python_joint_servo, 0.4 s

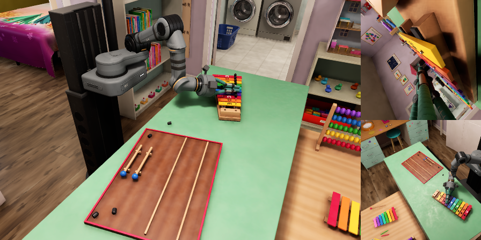R joints -67 89 55 118 88 88 -110, 623 223 70, 71 66 -23, -16 -16 -97, 2. Torso joints 698. Base. Camera 876 -885 665, -36 73 -58, 89 46 2
arm.servo_j([-1.166, 1.547, 0.959, 2.067, 1.531, 1.538, -1.920])
arm.gripper.move(0.002)
torso.move(0.698)
base.move(0.000, 0.000, 0.000)

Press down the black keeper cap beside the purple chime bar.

arm.servo_j([-1.167, 1.557, 0.945, 2.083, 1.511, 1.546, -1.916])
arm.gripper.move(0.000)
torso.move(0.696)
